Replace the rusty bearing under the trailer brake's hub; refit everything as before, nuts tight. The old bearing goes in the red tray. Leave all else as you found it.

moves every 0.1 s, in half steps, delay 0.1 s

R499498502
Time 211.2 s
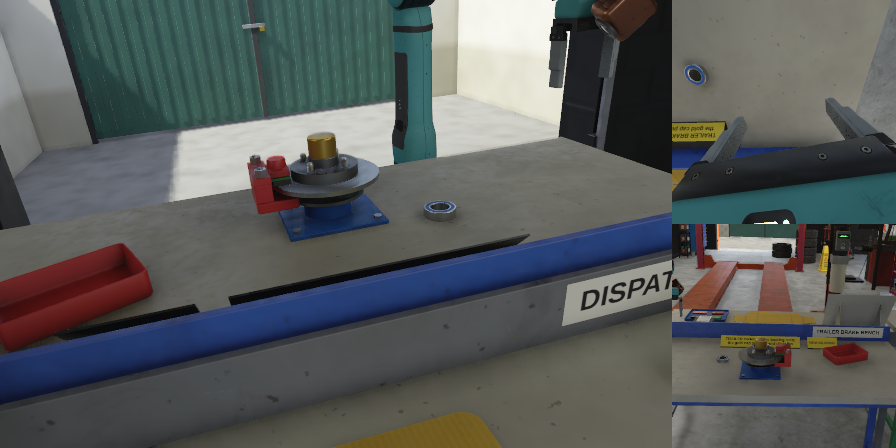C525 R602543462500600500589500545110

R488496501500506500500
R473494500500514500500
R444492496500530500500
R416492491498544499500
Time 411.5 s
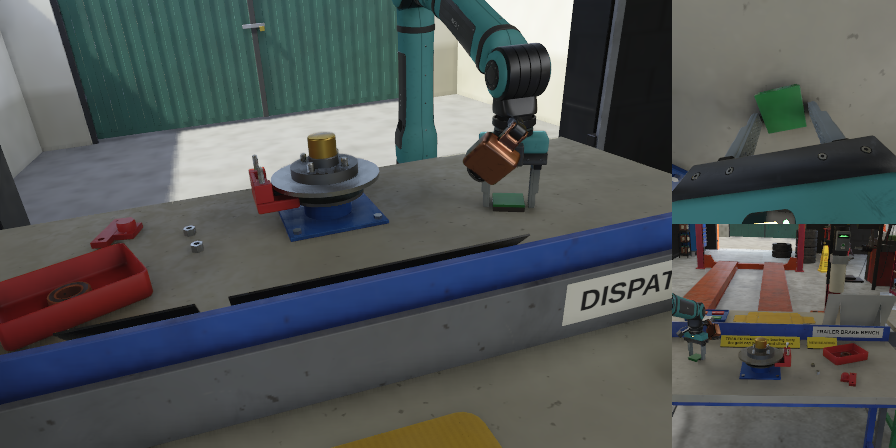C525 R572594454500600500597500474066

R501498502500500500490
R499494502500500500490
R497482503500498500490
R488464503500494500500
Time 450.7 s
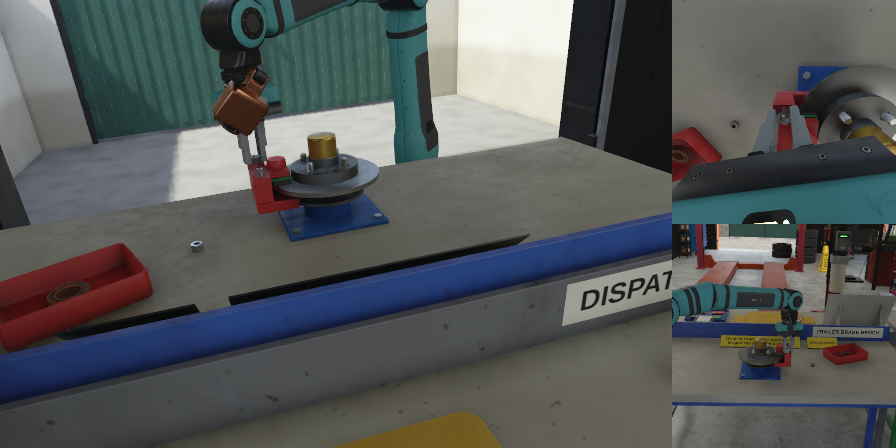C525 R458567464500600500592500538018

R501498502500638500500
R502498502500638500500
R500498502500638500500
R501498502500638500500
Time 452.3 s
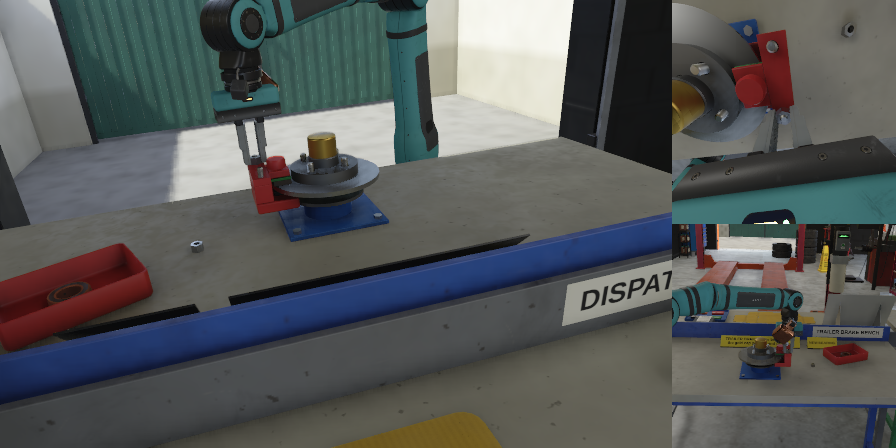C525 R458567464500600500404500473018

R502496502500580500500
R502496502500568500500
R500496504500550500500
hold
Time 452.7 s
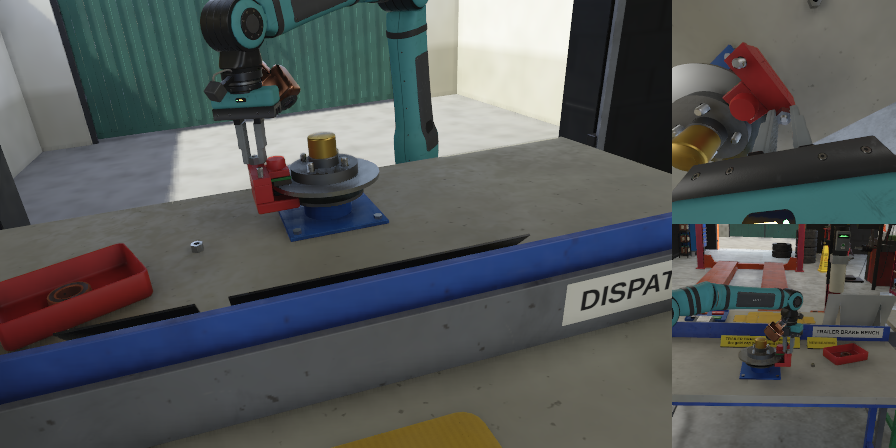C525 R458567464500600500402500518019

hold
hold
hold
R500496502500504500513
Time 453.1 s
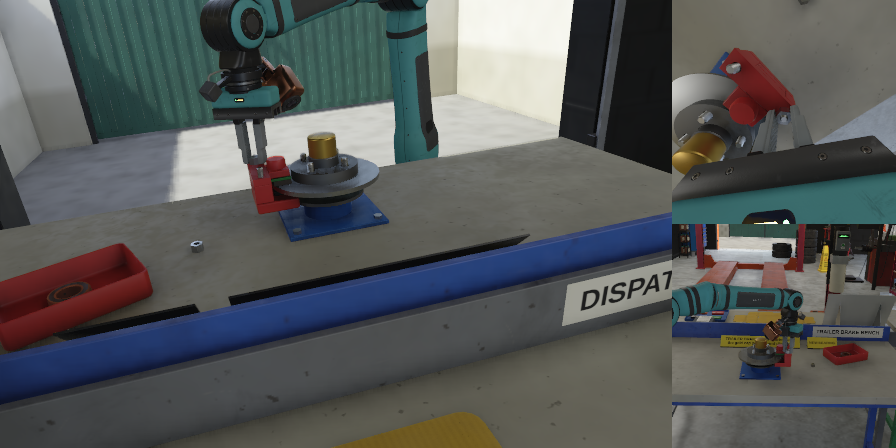C525 R458567464500600500403500525019

hold
hold
hold
R501488504
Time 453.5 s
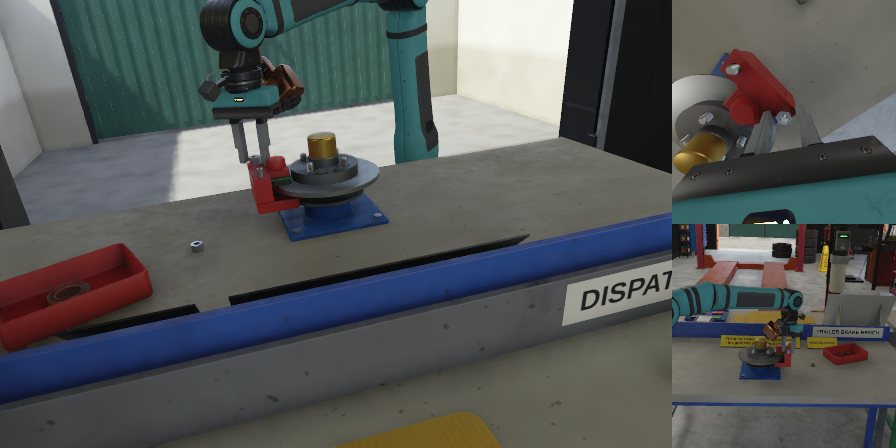C525 R458567464500600500404500526032

R501472504
R498458499500486500500
R492454492500462500500
R485464483500438500500
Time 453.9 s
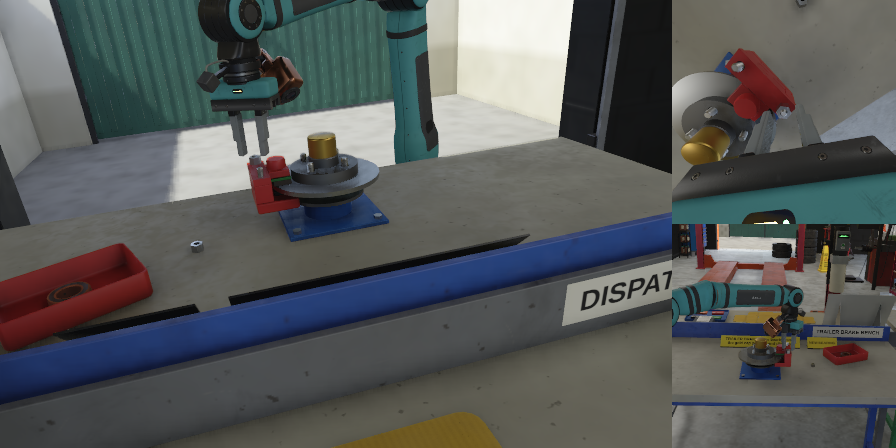C525 R458562464500600500403500523032

R482476479500420500500
R480488476498412500500
R481496477498408500500
R480502476500408500500
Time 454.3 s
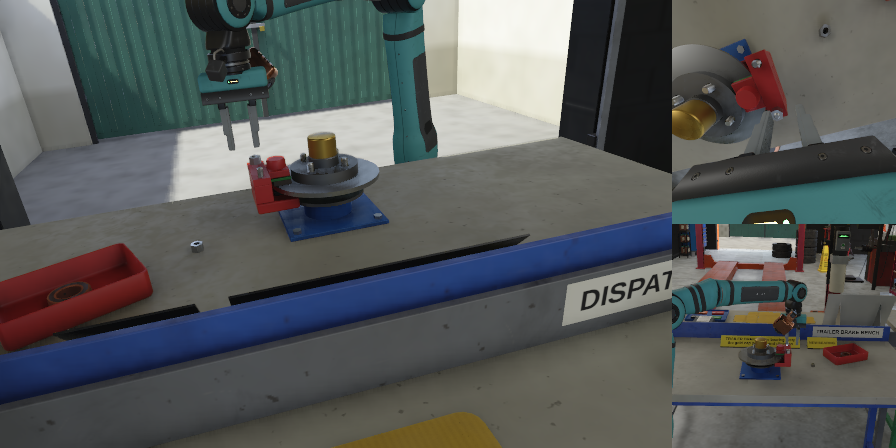C525 R455559460500600500403500476032

R480504477500408500500
R478506476499408502500
R478506476499408502500
R479508476499408501500
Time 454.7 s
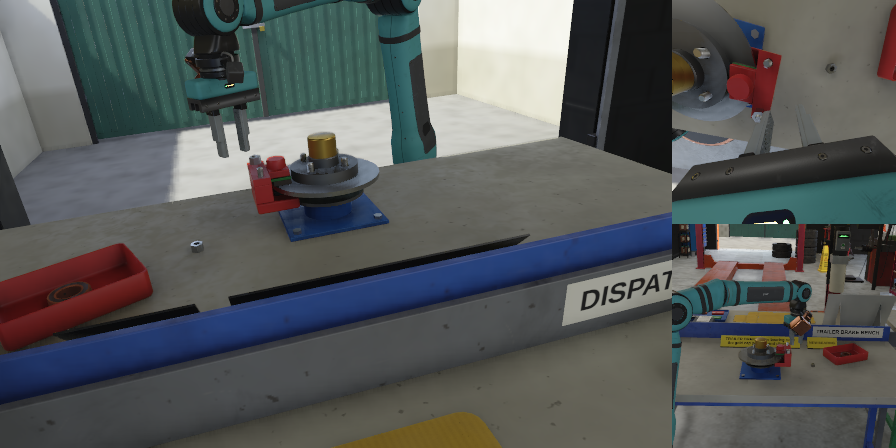C525 R451560455500600500430500428032

R479510476500408500500
R480512475500408500500
R479512477500408500500
R479512477498408501500
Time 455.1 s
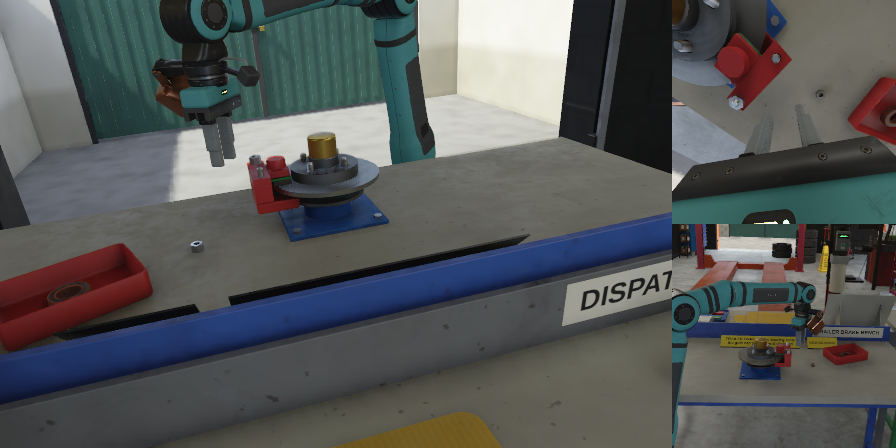C525 R447562450500600500479501402032

R479516477498408500500
R478516476498410500500
R479518475498410500500
R480520476500408500500
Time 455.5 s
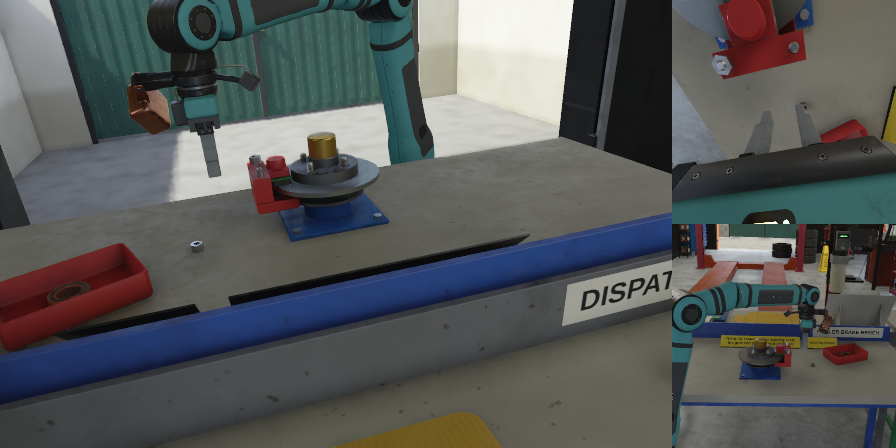C525 R443565446500600500533500406032

R480524476499408502500
R480524476499408502500
R480528478499408502500
R478532476500408500500
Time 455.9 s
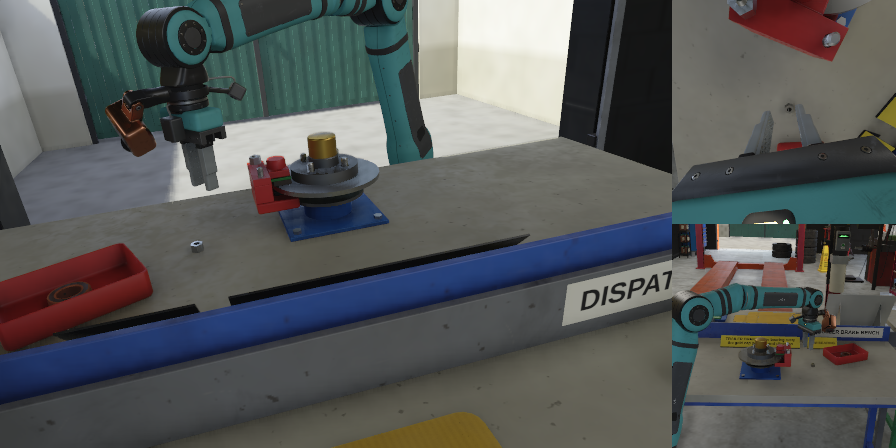C525 R440570441500600500578500438032

R479536476500408500500
R479544475499410498500
R480554477497412499500
R485558482498426500500
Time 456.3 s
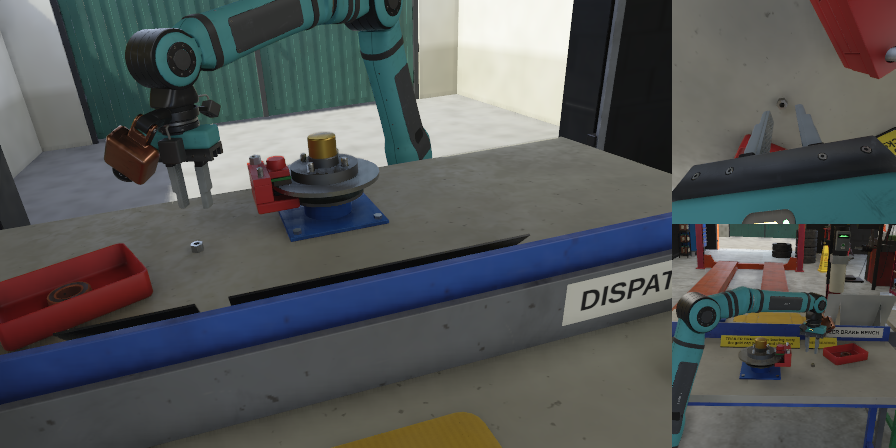C525 R436577437500600501599500488032

R489558489498448500500
R494544494500470500500
hold
hold
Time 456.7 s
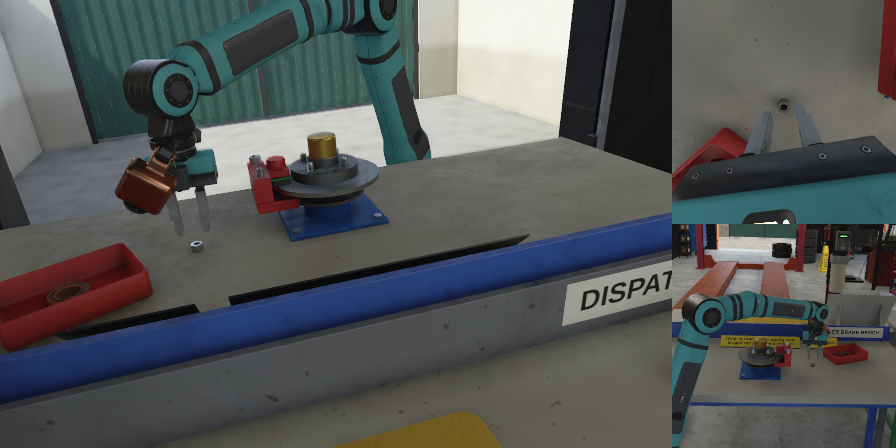C525 R434587434500600500598500519032

R502498502
hold
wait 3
R502512502500498500500
R502528502
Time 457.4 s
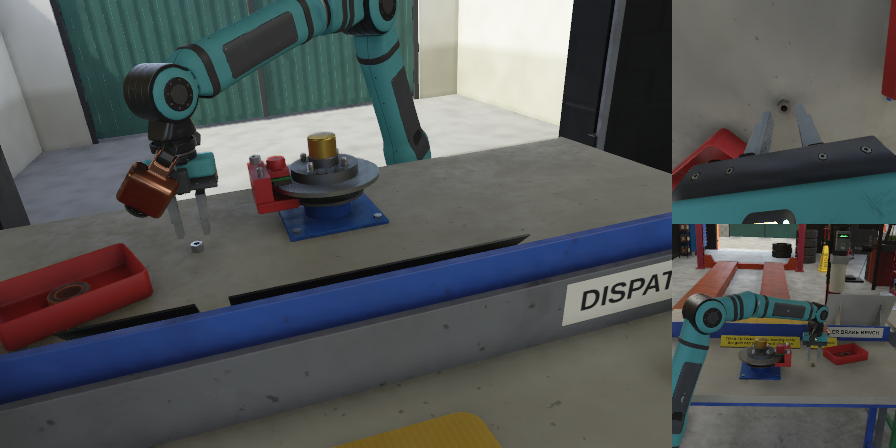C525 R434587434500600500598500519032

R502538500
R502534502
R502520502
R502508502500498502468
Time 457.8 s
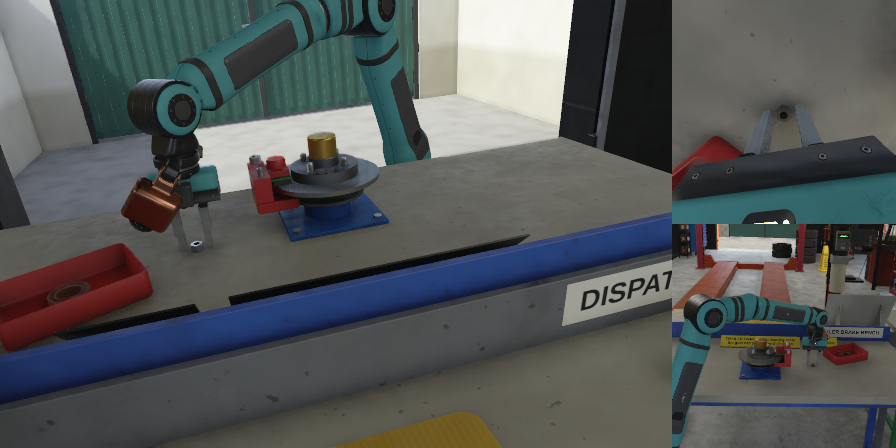C525 R434594434500600500598499520032

hold
hold
R500496502498500500500
R499494504
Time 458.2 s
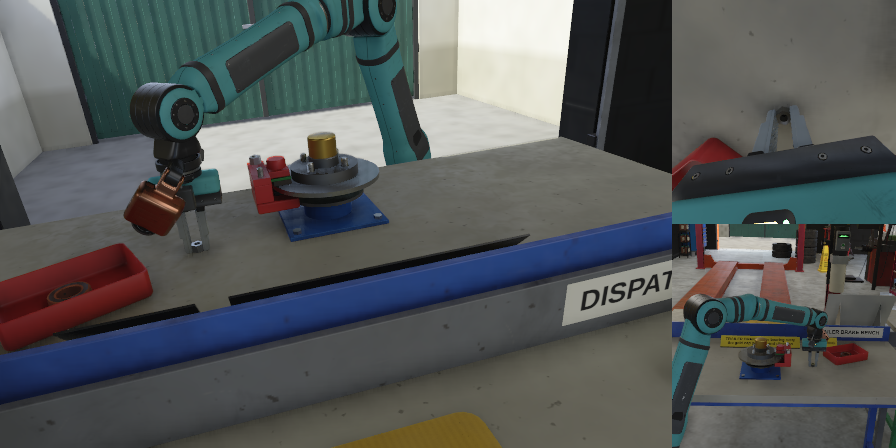C525 R434594434500600500598500521018

R499478504
R503458503500496500500
R513426505500482500500
R524402511500462500500
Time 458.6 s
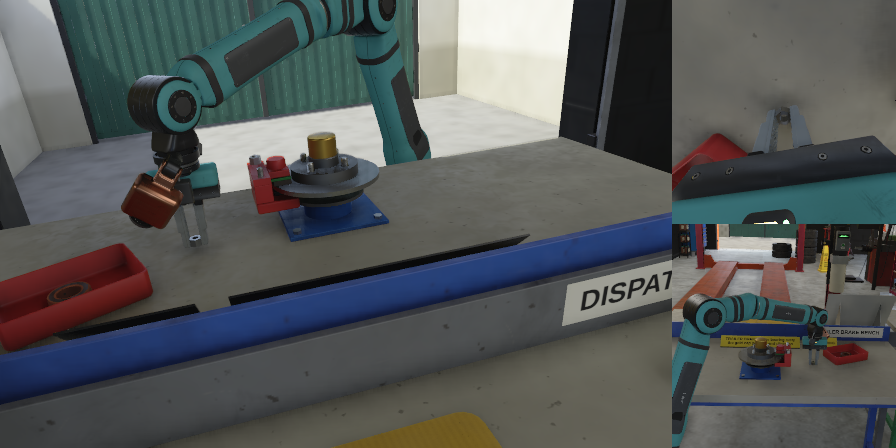C525 R434590434500600500598500522018

R539394518500440500500
R548400521500424500500
R554418521500414500500
R556428523500410500500
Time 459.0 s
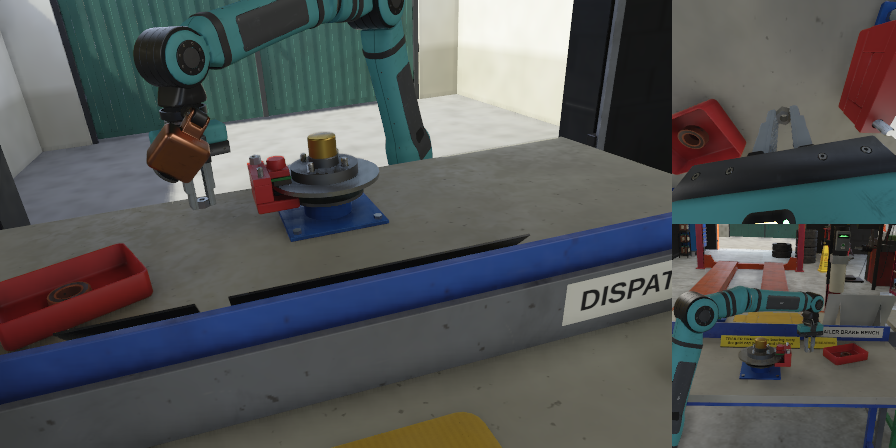C525 R441574437500600500583500555018

R557440524501410498500
R556448523501410499500
R557456523502410499500
R555462522500408500500
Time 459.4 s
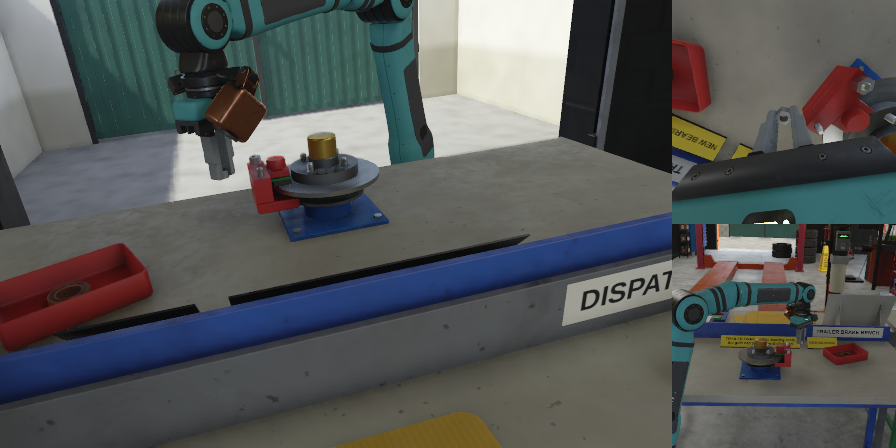C525 R451563440500600500536500593018

R558470523500408500500
R555480524500412500500
R548498520500426498500
R537512516500442498500
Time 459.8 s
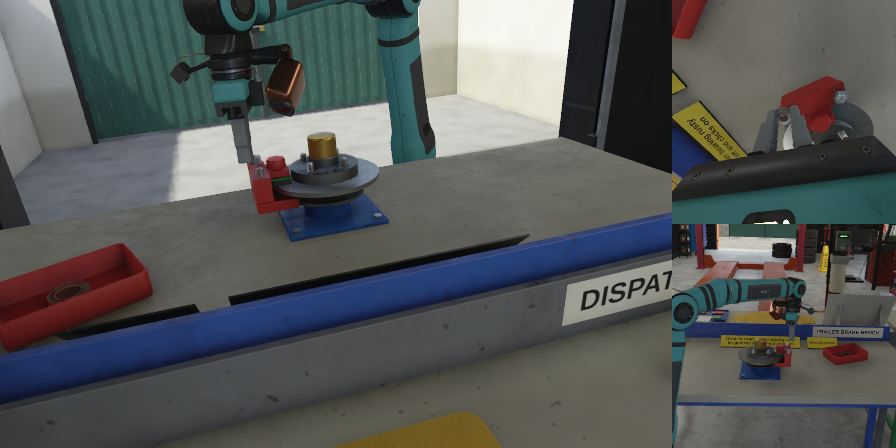C525 R461559444500600500484500599018

R523514510500466498500
R509508504500484500500
hold
hold
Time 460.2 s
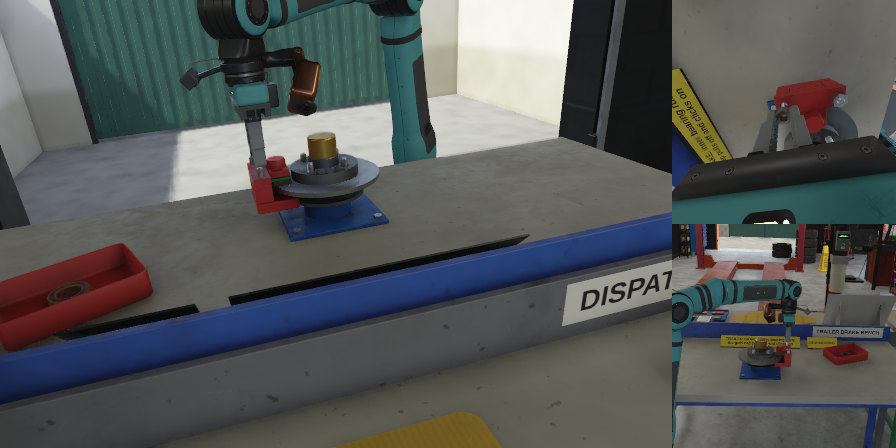C525 R464561445500600500469500595018

hold
R501506504
R501516504
R501524504
R499524502
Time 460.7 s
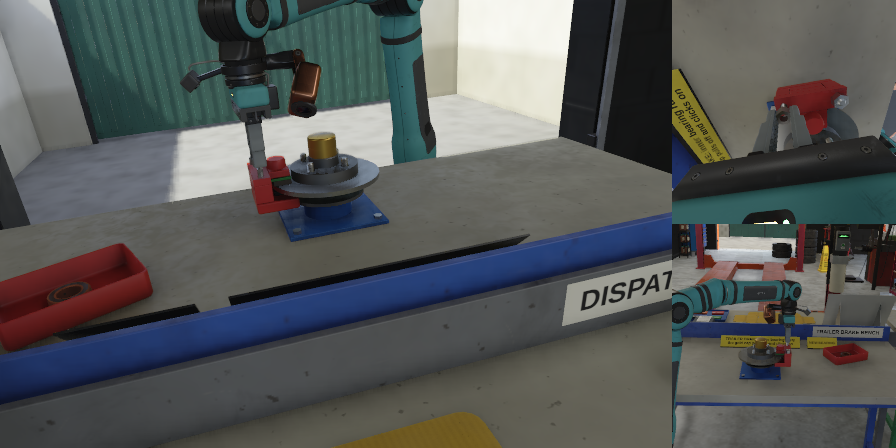C525 R464563445500600500469500595018

R499516502
R501506503500508500500
R499500502500546500500
R499500502500592500500
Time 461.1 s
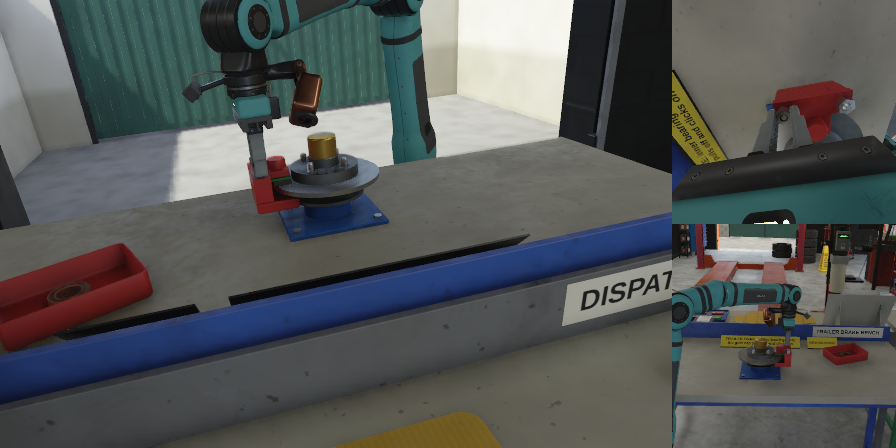C525 R464566445500600500470500595018

R500500502500624500500
R500500502500636500500
R500500504500640500500
R501500504500640500500
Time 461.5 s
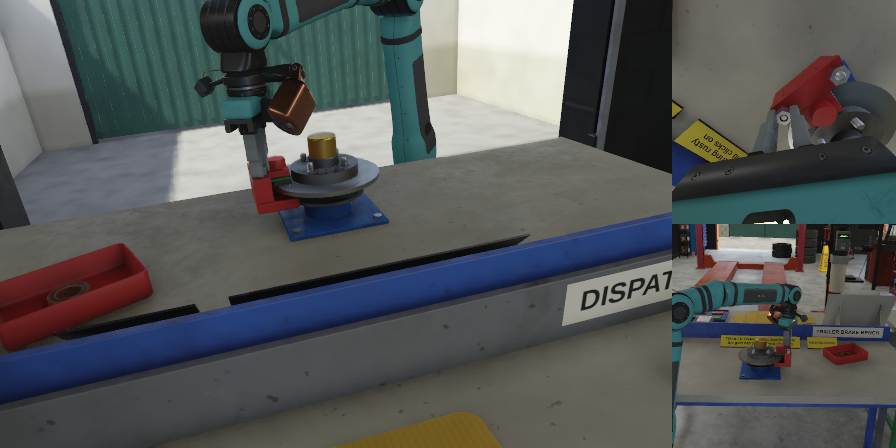C525 R464566445500600500531500595018

R500500504500640500500
R501500504500640500500
R500500503500640500500
R501500503500640500500
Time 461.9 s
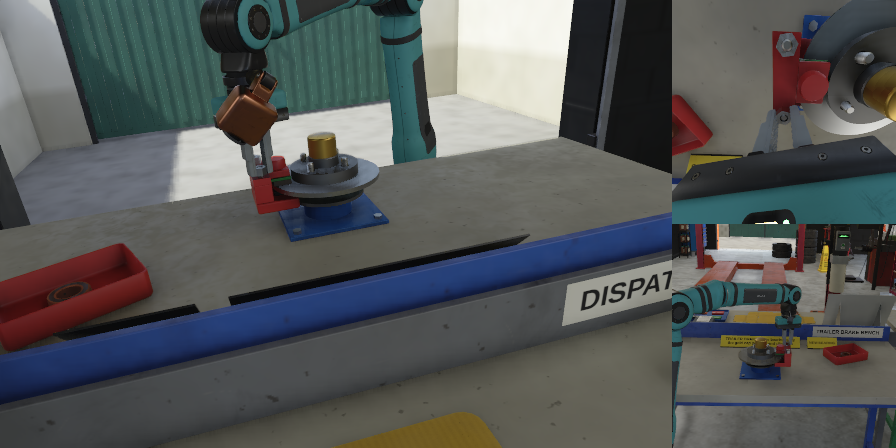C525 R464566445500600500591500541018

R501500504500640500500
R502500504500640500500
R501500504500640500500
R502500504500640500500
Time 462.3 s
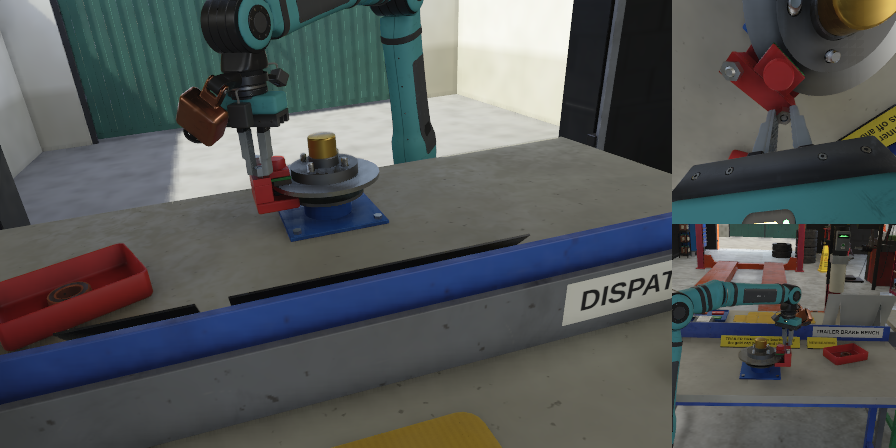C525 R464566445500600500592500460018

R502500503500640500500
R503500503500640500500
R501500503500640500500
R501500503501640498500
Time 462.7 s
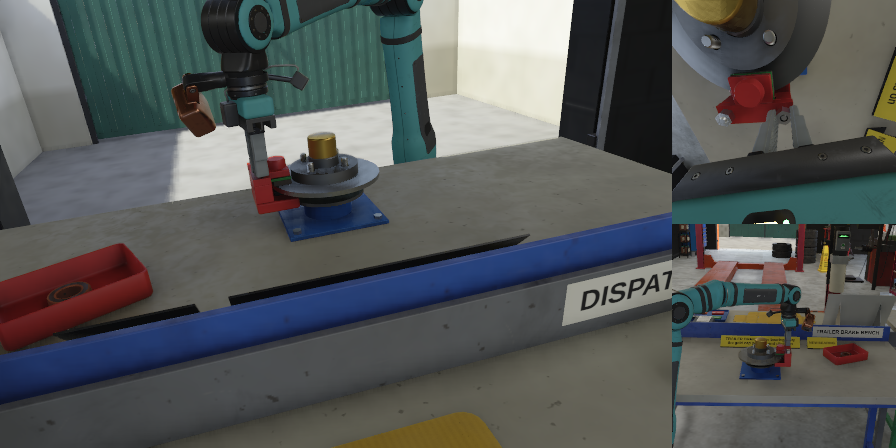C525 R464566445500600500522500402018

R502500502500640498500
R502500502500638500500
R501500502500632500500
R501500502499620498500
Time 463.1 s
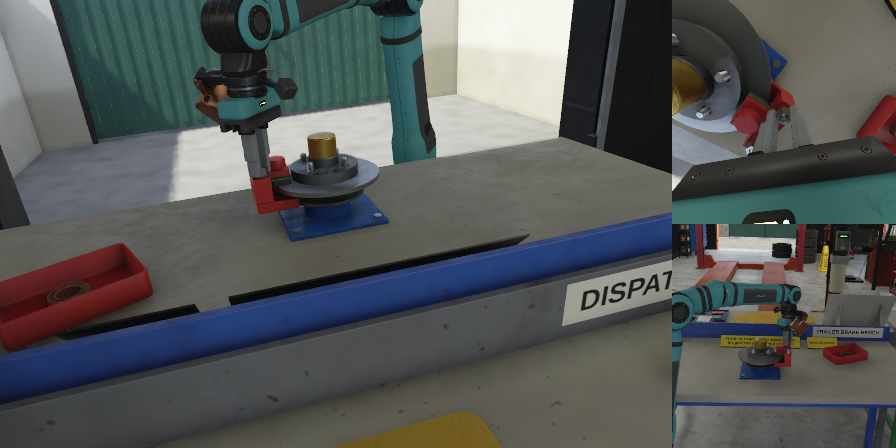C525 R464566445500600500451500413018

R501500502499584498500
hold
hold
hold
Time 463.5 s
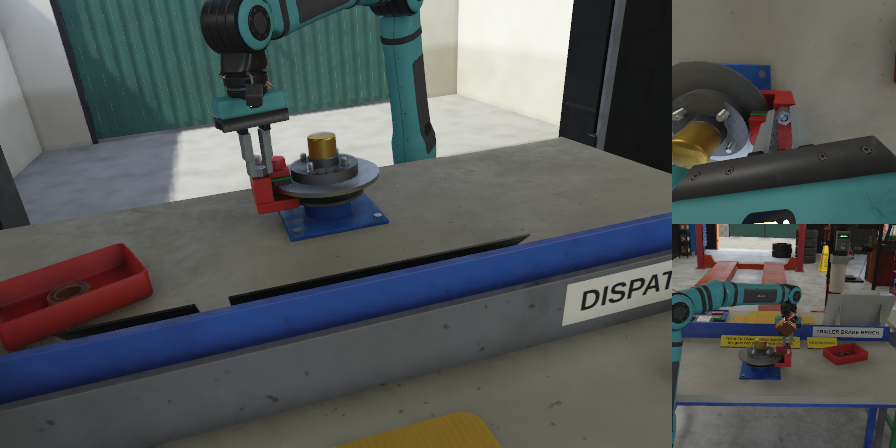C525 R464566445500600500412500452018

hold
R502500501500502500510
hold
hold
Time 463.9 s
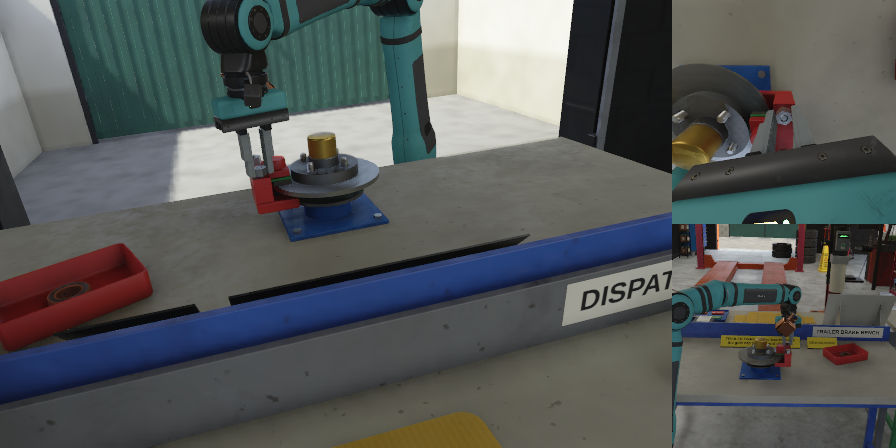C525 R464567445500600500412500453028

R501496503498500499500
R501496503498476499500
R501496503498434499500
R501496503500394500500
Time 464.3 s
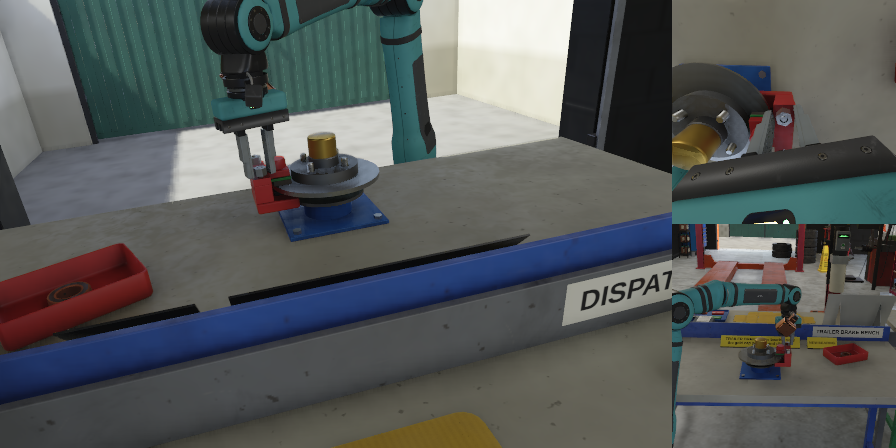C525 R464567445500600500415500447028

R500496503500372500500
R500496503499368501500
R499498503498368501500
R501496504498368501500
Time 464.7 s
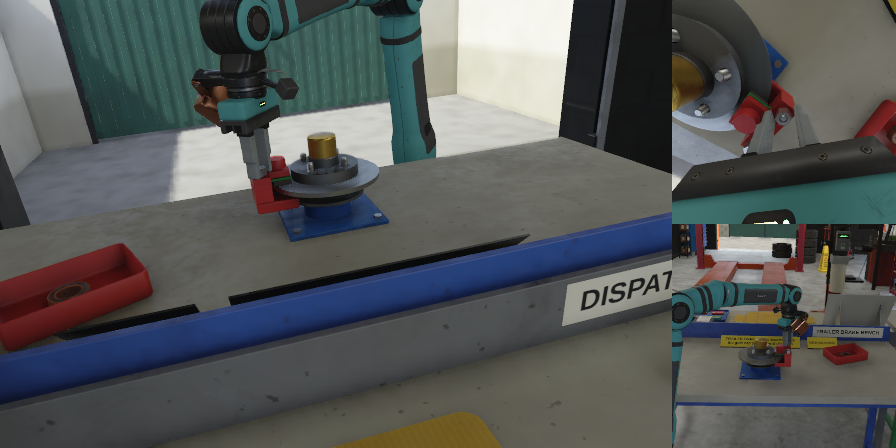C525 R464567445500600500473500404028

R501496504500368500500
R502496502500368500500
R501498502500368500500
R501498503497368501500
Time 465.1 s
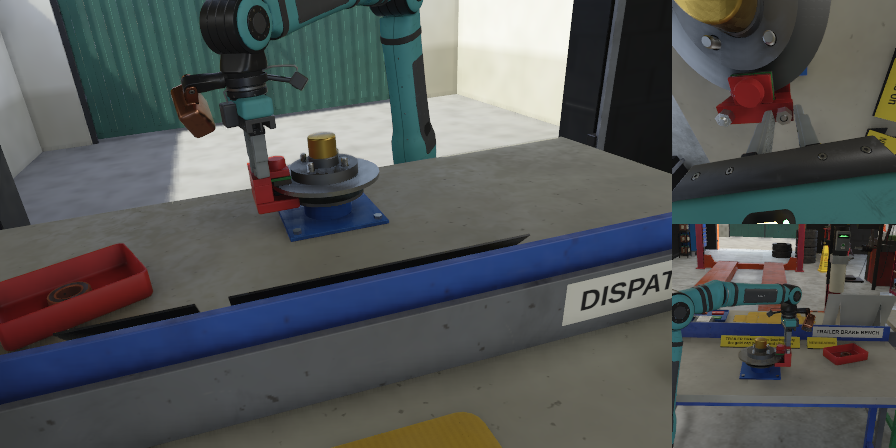C525 R464567445500600500550500413028

R500496503497368500500
R500496503499368501500
R501496502500368500500
R501498502500368500500
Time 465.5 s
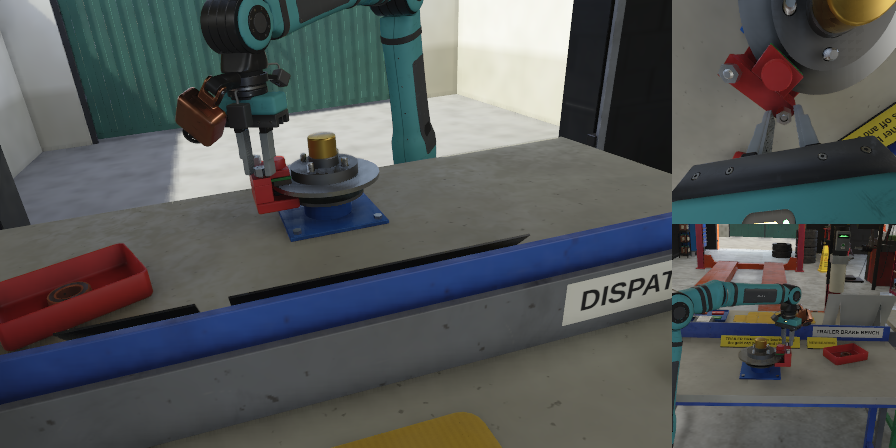C525 R464566445500600500597500475028

R501496504500368500500
R500496504500368500500
R501496504500368500500
R501496503500368500500
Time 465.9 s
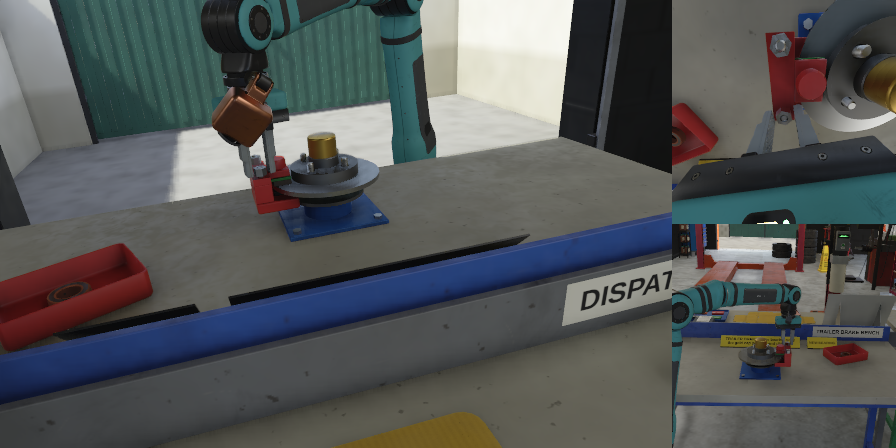C525 R464566445500600500585500552028

R500496503498368499500
R501496502499380498500
R501496502500400500500
R501498502500432500500
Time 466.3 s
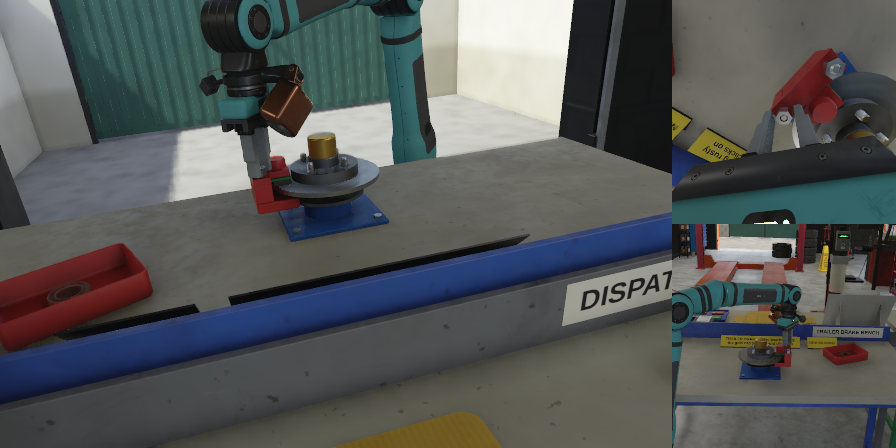C525 R464566445500600499526500597028

R501498504500464500500
hold
hold
R502496502500500500472
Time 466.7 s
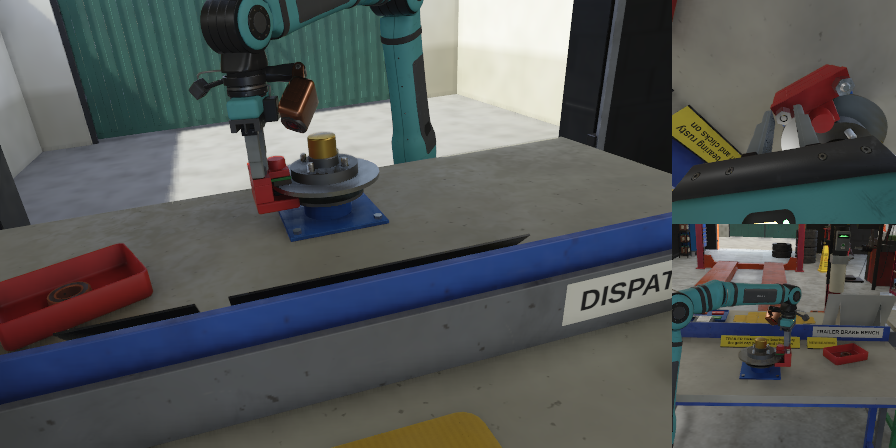C525 R464566445500600500503500600028

hold
hold
hold
R500496502500524500500
R500496502500566500500
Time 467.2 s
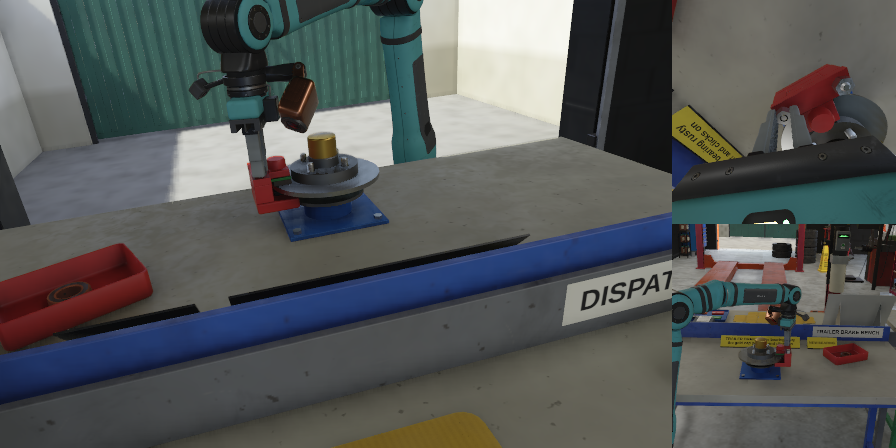C525 R464566445500600500503500600018

R500496502500606500500
R500496502500626500500
R501496502500632500500
R501496502500632500500
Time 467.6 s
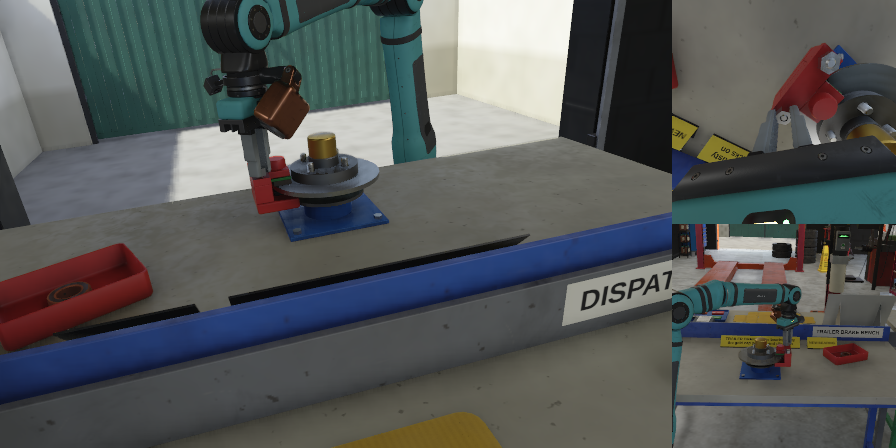C525 R464566445500600500559500580018

R500496503500632500500
R500496503500632500500
R501496503500632500500
R501496502500632500500
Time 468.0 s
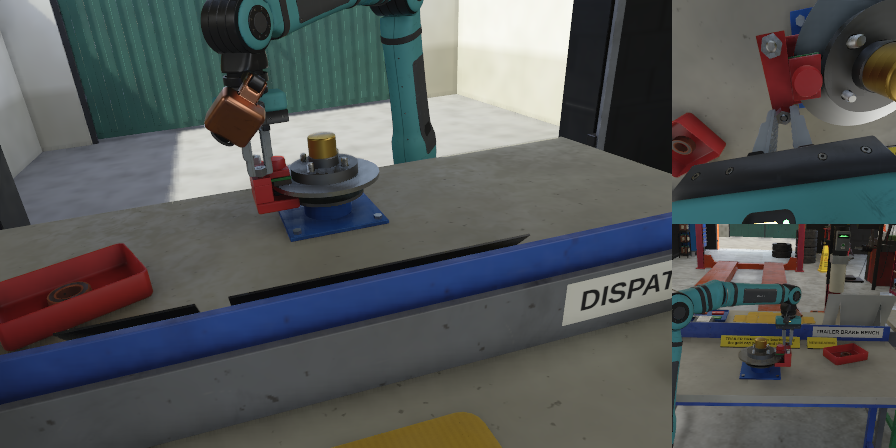C525 R464566445500600500599500514018

R502496502500632500500
R500496502500632500500
R501496502500632500500
R501496502500634500500
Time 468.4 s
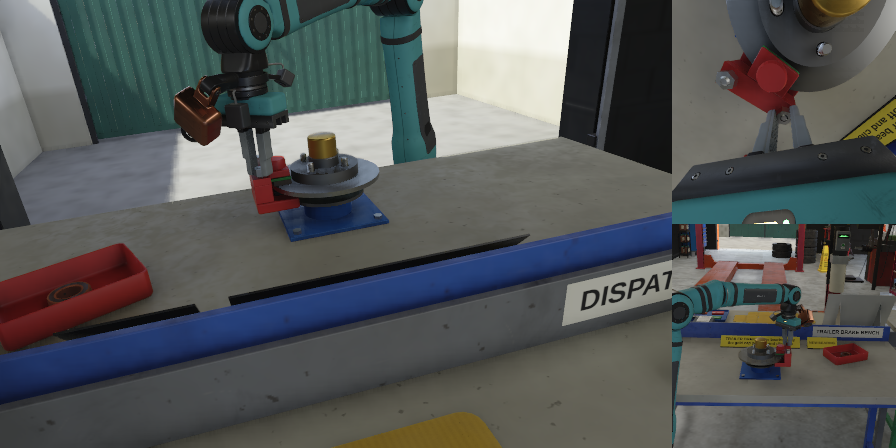C525 R464566445500600500585500447018

R500496503500634500500
R500496503500632500500
R501496503500632500500
R502496502500632500500
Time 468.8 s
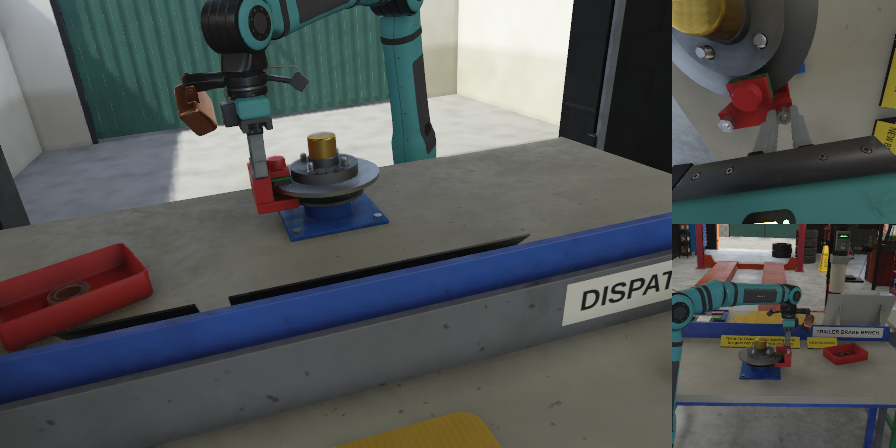C525 R464567445500600500521500402018

R502496502500632500500
R500496502500632500500
R501496502500620500500
R501496502500600500500
